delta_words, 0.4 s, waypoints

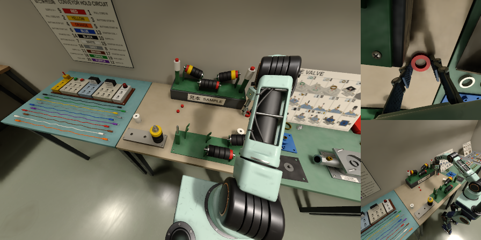R 459 633 534, 3 99 -14, 98 0 21, 46. Base. Camera 658, 0 80 59, 100 0 0

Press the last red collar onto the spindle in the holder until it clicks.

R left 3 up 17 near 6 close 10 B500500500
